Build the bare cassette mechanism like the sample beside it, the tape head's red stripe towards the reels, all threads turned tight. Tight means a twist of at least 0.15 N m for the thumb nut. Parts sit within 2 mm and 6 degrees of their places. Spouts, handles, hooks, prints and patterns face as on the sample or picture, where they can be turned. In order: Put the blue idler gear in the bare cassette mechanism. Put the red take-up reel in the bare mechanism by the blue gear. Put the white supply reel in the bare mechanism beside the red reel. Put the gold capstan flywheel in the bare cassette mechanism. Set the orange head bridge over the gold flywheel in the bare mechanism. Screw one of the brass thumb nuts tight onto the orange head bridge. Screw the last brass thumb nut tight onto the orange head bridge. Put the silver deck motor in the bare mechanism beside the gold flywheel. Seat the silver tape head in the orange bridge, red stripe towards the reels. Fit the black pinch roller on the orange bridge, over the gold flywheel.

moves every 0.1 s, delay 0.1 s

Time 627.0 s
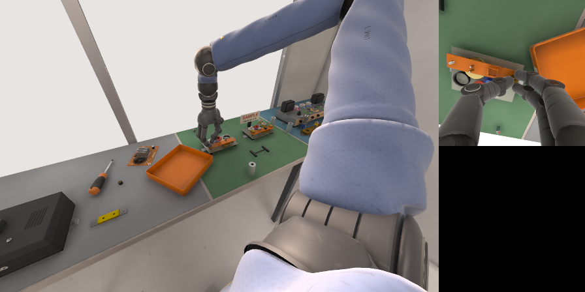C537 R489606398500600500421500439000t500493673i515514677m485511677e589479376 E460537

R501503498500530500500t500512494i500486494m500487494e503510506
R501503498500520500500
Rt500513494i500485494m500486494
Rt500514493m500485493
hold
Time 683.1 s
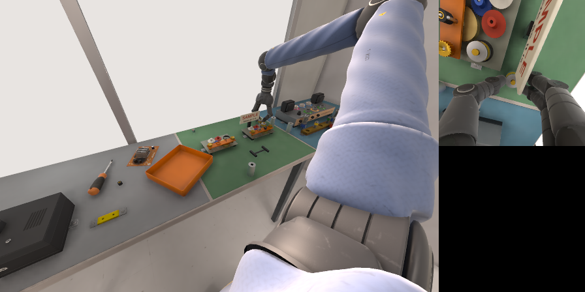C537 R570614473500600500432500573021t500477676i515520678m485522678e607491373 E460537

R499478498
R499467498e489485497
R498456497500499499500t500511496
R495444494500496499500t500512496i500491497m500490497
R492438491500494500500t500514495i500490497m500489497
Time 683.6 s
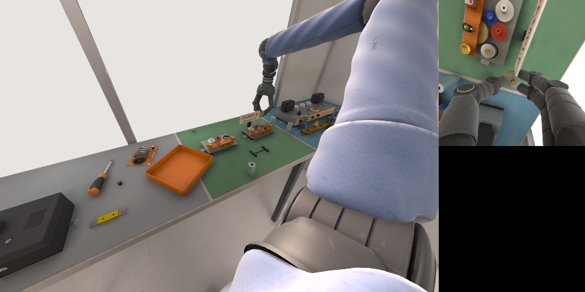C537 R569598472500600500431500572021t500478676i515520678m485522678e604483369 E460537

R486436487500492500500i500490496m500488496
R480439482499490500500t500514495
R471447474499489500500
R464458467499490500500e486473481
R458474460499490500500
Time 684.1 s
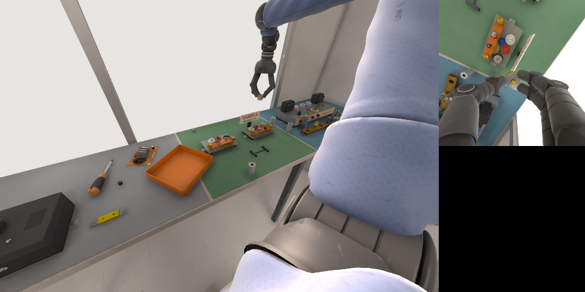C537 R559567463500600501419499559020t500478676i515520677m485522678e598466359 E460537

R453487457499490500500
R451495456500489500500
R450499455500489500500
R450503455499490500500
R451509456499490501500
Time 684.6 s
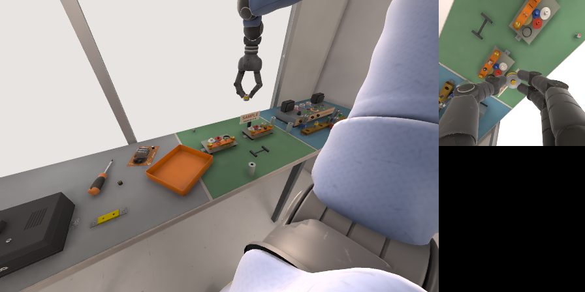C537 R534562441501600501410500543020t500478676i515520677m485522678e597457350 E460537

R456522460499490501500
R462536465499489501500
R471549474499490501500e499517521
R480555481499490501500
R487553487499491501500
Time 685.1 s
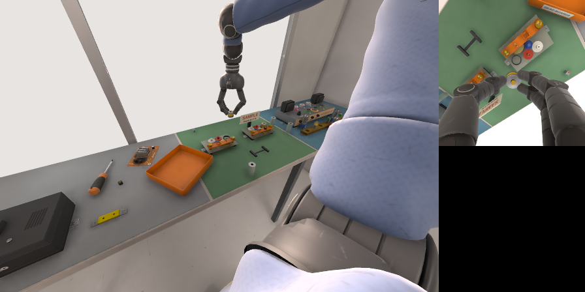C537 R514580424501600501403501525020t500478676i515520677m485522678e595459354 E460537

R492548492500492501500
R497539495500494501500
R499529497500495501500
R499519498500497501500
R499511498
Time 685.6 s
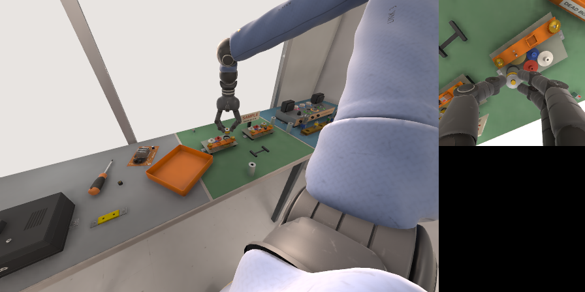C537 R511602421501600500401501513020t500478676i515520677m485522678e594468364 E460537

R500505498t500512496i500493498m500489497
R500501499t500509496i500494498m500491497
R500500499
Rt500510497
hold
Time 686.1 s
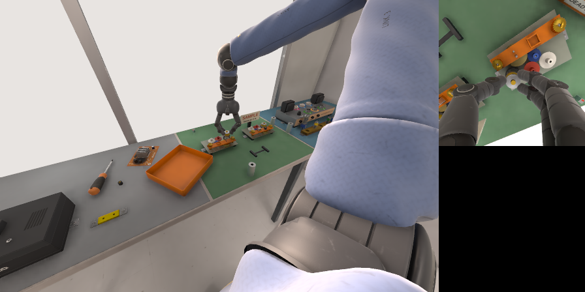C537 R511605421500600500401500513020t500478676i515520677m485522678e594470365 E460537

R500498499
hold
R500498499500499500500
hold
hold
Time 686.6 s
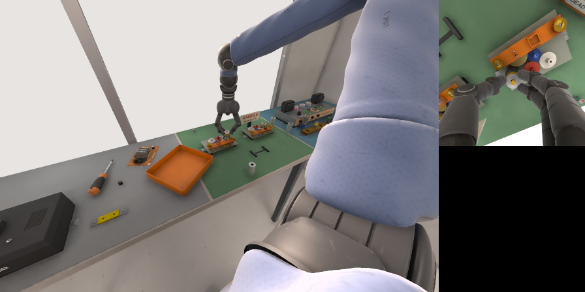C537 R511605421500600500401500512020t500478677i515520677m485522678e594470366 E460537

R499501498
R499505497
R499506497
R500506498
R500505499
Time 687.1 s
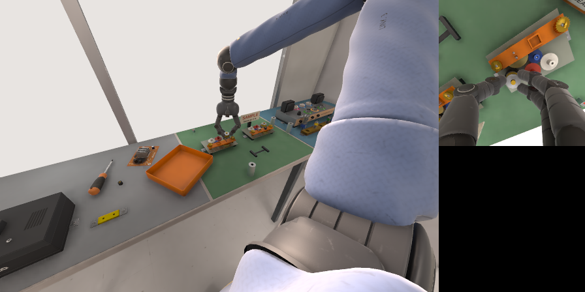C537 R511607421500600500401500512020t500478677i515520677m485522678e594471366 E460537

R500504499
hold
R500500498t500511496
Rt500512495i500493498m500490497
Rt500514495i500492498m500489497
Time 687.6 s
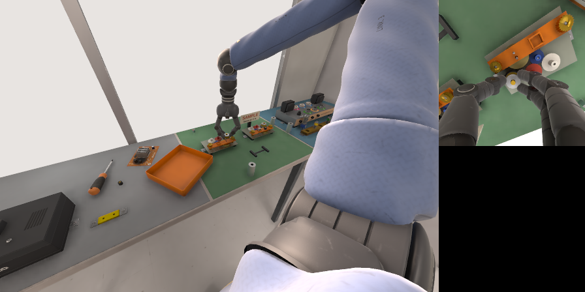C537 R511609421500600500401500512020t500478677i515520677m485522678e594472368 E460537

Rm500488496
Rt500514495
Rt500511496i500493498m500491497
Rt500504499i500498499m500497499
Rt500499500i500501500m500501500
Rt500498500i500502500m500502500
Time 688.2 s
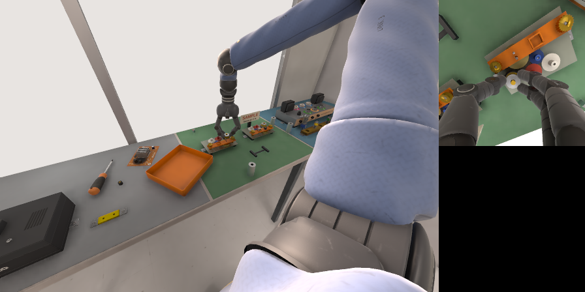C537 R511609421500600500401500512021t500477677i515520677m485522678e594472367 E460537

Rt500497500i500503500m500503500
Ri500503500m500503500
hold
Rt500499500i500502500m500501500
Rt500499500i500502501
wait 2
R500495499i500501500
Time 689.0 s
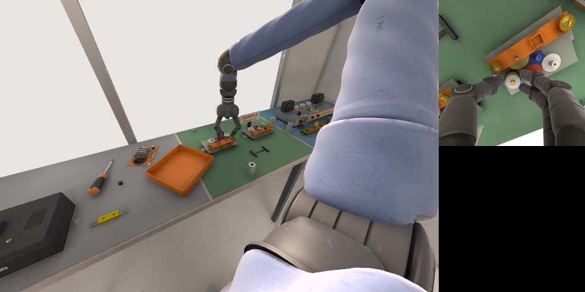C537 R511609421500600500401500512030t500473677i515525678m485526678e594472367 E460537

R500492499
R499487498
R498484499t500504500i500496500m500496500
R492482502t500503499i500498499m500498499
R484482506t500507498i500494499m500494499
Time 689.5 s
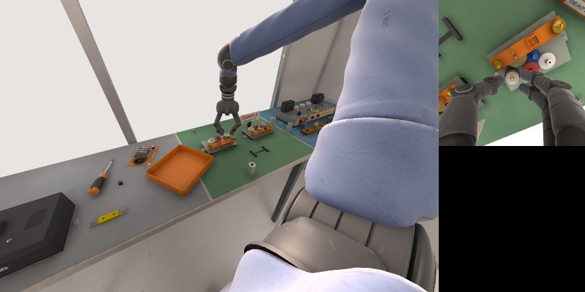C537 R510604421500600500401500512027t500475677i515524678m485524678e594470366 E460537

R471487513t500501500i500499500m500499500
R459494519t500505499i500496499m500496499e464505520
R453500521t500499501i500500501m500499501e462514527
R453504521t500503499i500497499m500497499
R453505522501501501500t500499501i500501501m500501501
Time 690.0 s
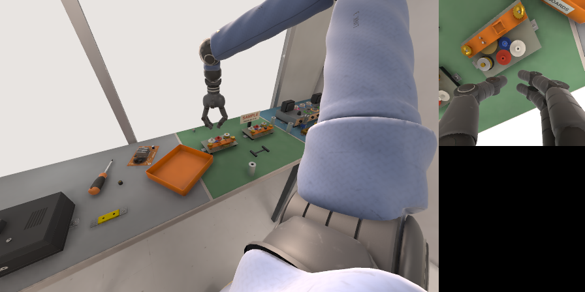C537 R492601430501600499401501512019t500479676i515521678m485521678e579470372 E460537

R450506523t500498501
R452506521i500501501m500501501e455516521
R457507519e467526524
R466507516e478531524
R474507512e484529521
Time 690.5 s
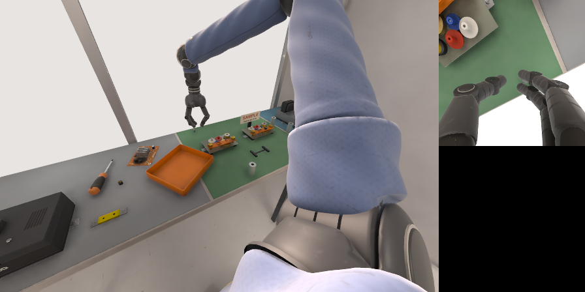C537 R468605442501600500401501513021t500478677i515521678m485521678e555476382 E460537

R482506507e489523516
R490505503e495518512
R496503501e498513508
R499501499
hold
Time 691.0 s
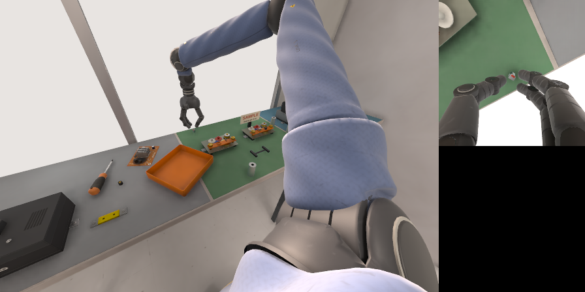C537 R461608446500600500401500513021t500478677i515521678m485521678e550486389 E460537

hold
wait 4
R500499499
R500504498
R500509497500499500500
R500513497
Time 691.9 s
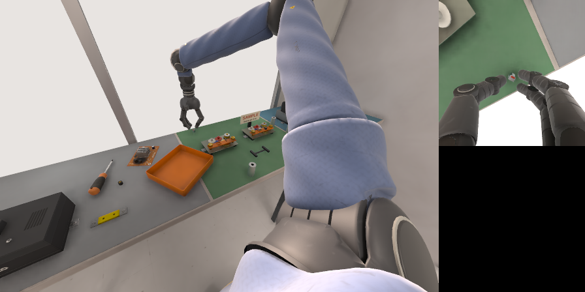C537 R461610445500600500401500513021t500478677i515521678m485521678e550486390 E460537

R500514498500499500500
R500511498
R499507498
hold
R500499499
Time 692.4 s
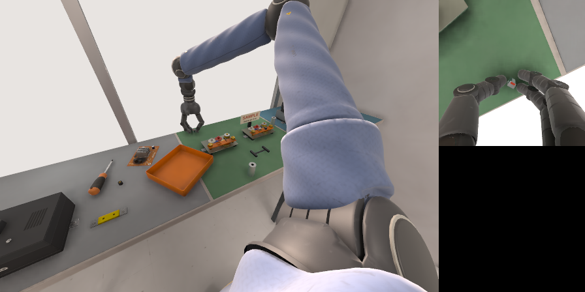C537 R460617445500600500401500511021t500478677i515521678m485521678e549489391 E460537

Rt500504500i500495500m500495500
Rt500505500
Rt500505500i500494500m500494500
Rt500505500i500494500m500494500
Rt500505500i500494500m500494500
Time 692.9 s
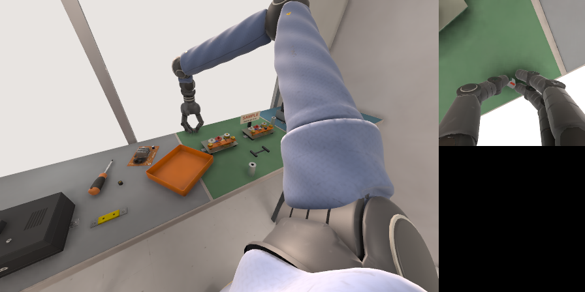C537 R461617445500600500401500511011t500482677i515516678m485516679e549489391 E460537

Rt500500499i500494500m500500499
Ri500494500m500500499
Rt500504498i500499499m500495498
Rt500508498i500498498m500492498
hold
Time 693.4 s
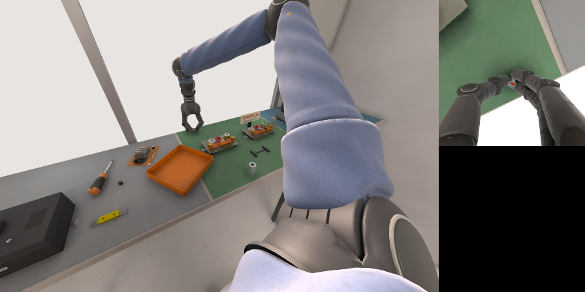C537 R461617445500600500401500511006t500484676i515509678m485515679e549490391 E460537

hold
hold
R500496499t500505499
R500491498
R500485498
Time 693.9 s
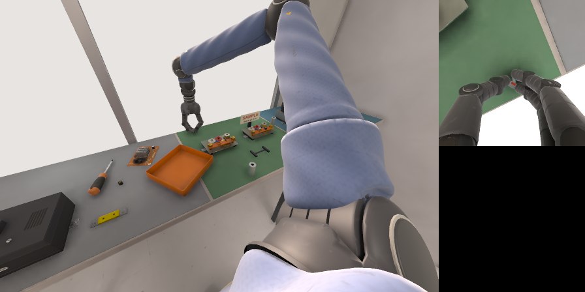C537 R461616445500600500401500511004t500485677i515508677m485516679e549489391 E460537

R501480497500497500500
R506476492500484500500
R511474486500470499500
R514478483500458499500
R514485483500451499500e508482487
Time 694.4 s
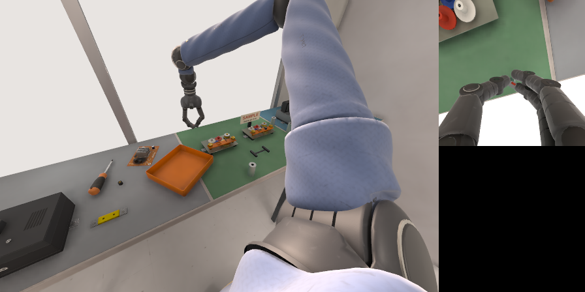C537 R464605441500600500402500481004t500485677i515508677m485516679e552482387 E460537

R514490483499449499500e508484488
R514493482499448498500e506483487
R515493482500448498500
R515494481499448499500
R516495481499448499500
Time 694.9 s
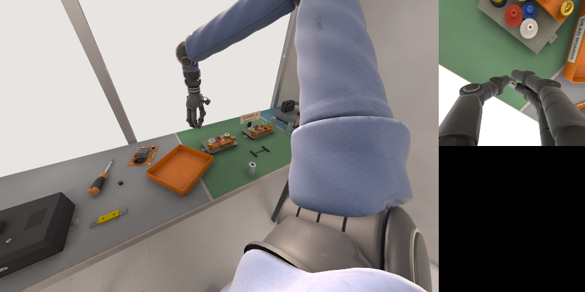C537 R472601432501600501459502409004t500485677i515508677m485516679e558471378 E460537

R516497481499448498500
R515497482499448498500
R514497481499448498500
R515498481498448499500
R516498481498448498500
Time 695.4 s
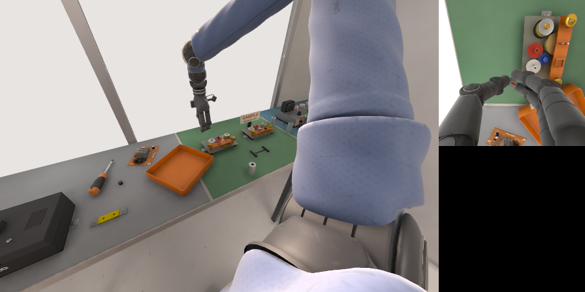C537 R480600423503600502552500414004t500485677i515508677m485516679e561460369 E460537

R516498482498448498500
R515498482498448498500
R515499481498449498500e506490487
R515499482498450498500e509493490
R515499482498450499500e510494491
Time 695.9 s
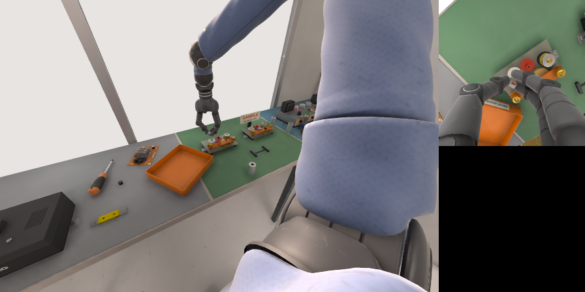C537 R488600414504600502600496493004t500485677i515508677m485516679e562452360 E460537

R515500482498450498500e509495492
R514500482498451498500e511498495
R513501484497456498500e522510505
R511502487498463498500e532522515
R508504491499473499500e529526519
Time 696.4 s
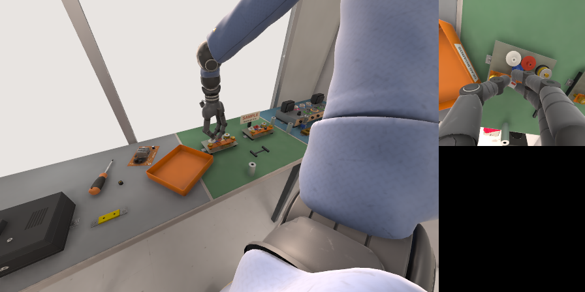C537 R496601406504600502570495572004t500485677i515508677m485516679e570450356 E460537

R504503494499483499500e520522517
R500502497499492499500e512518515
R499501498e508515512
R500500499e508513510
R500499498500500500500e508512509
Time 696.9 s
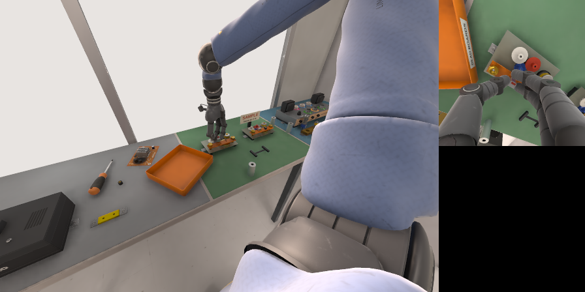C537 R497603404505600502552496585004t500485677i515508677m485516679e581460363 E460537

Re505508506
hold
hold
hold
R500500498500499500500e504507506
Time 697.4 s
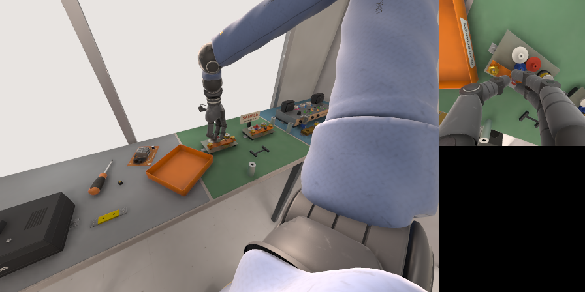C537 R497604403505600502552496585004t500485677i515508677m485516679e582463365 E460537

R501501498e507512509
R501502498500499500500e508514510
R500502498e507514509
Re504510506
hold
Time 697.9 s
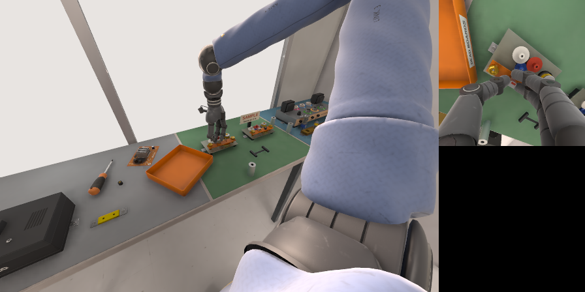C537 R497605403504600502551496586004t500485677i515508677m485516679e585468368 E460537

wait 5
R500499499
hold
R500499499
hold
hold
hold
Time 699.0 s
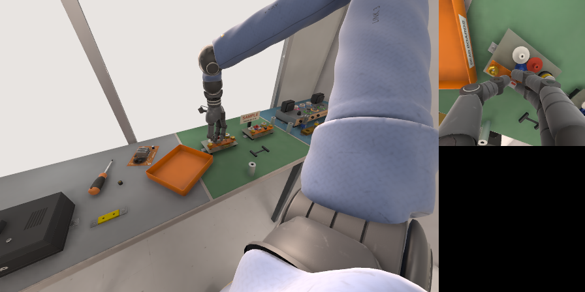C537 R497605403505600502551496586004t500485677i515508677m485516679e585468368 E460537

hold
R500500498
R500501499
hold
Rt500504498m500491497
R500499498
hold
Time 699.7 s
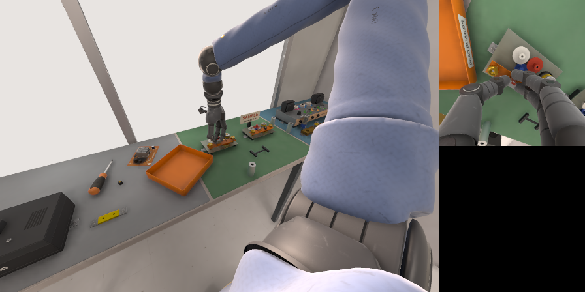C537 R497606403505600502551496586004t500485677i515508677m485516679e585469369 E460537

hold
hold
Rt500502499m500496498
Rt500500501m500499500
Rt500499500i500502500m500502500
Rt500497500i500503500m500503500
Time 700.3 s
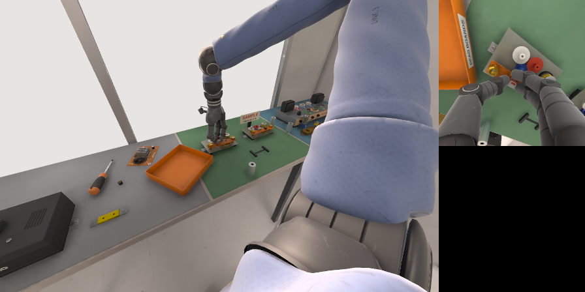C537 R497606403505600502551496586005t500484677i515508677m485516679e585468369 E460537

Rt500496499i500505500m500504500
Rt500496500i500507501
Rt500498500i500507501m500501499
Ri500505501m500499499
Ri500503501
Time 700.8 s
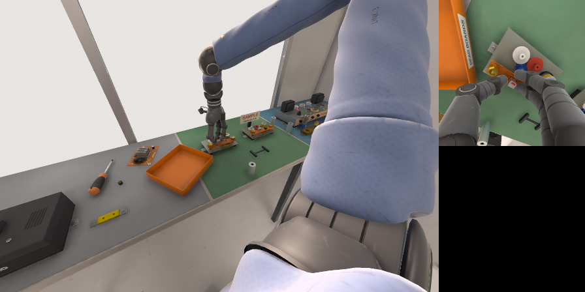C537 R497606403505600502551496586015t500480677i515515677m485520679e585469369 E460537

hold
hold
R499496499i500501500
R500492499500500501500
R500486499
R502483500500500501500
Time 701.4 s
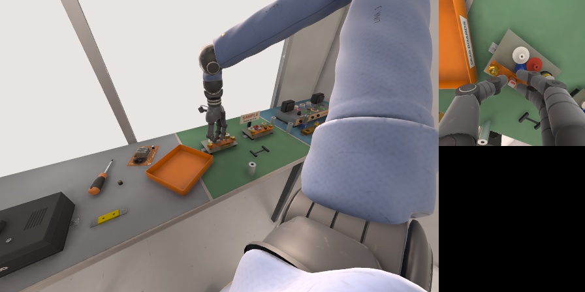C537 R497604403504600502551496586016t500480677i515518678m485519678e586468368 E460537

R507486505500500502500
R512494510499500502500
R511502509
R505507504
R501507500500500500500
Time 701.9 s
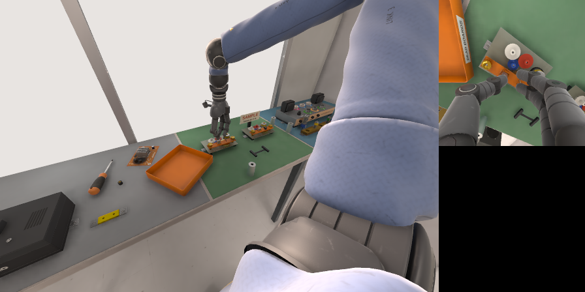C537 R501601407501600501551499586016t500480677i515518678m485519678e592469366 E460537

R500506499
R501506499500500501500
R501507499
R501509500
R501511500
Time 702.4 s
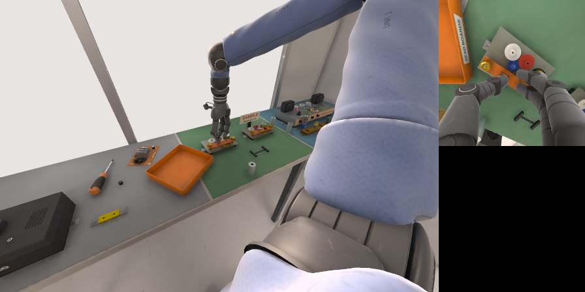C537 R501603407500600500551500586015t500482675i515518678m485519678e593471367 E460537

Rt500498502
Rt500497502
Rt500496503
hold
R501510500
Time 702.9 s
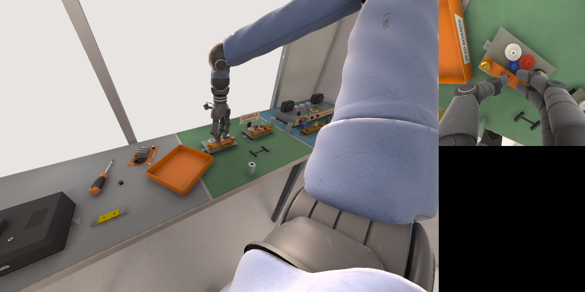C537 R501603408499600499551502586015t500482675i515518678m485519678e594472368 E460537

R501508500t500496504
R501504500502501499500t500495504
R501500499
R500495499
R500487498
R499480497
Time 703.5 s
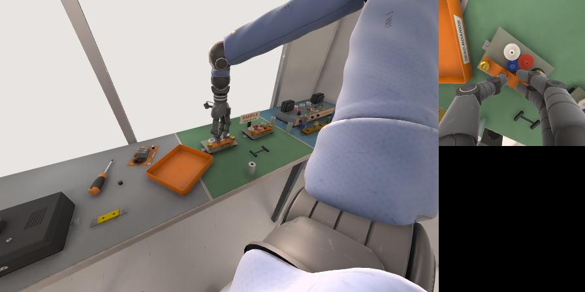C537 R501602408499600499551501586018t500479678i515518678m485519678e594471367 E460537

R500480497t500502499
R500487498t500503498
R500494499
hold
hold
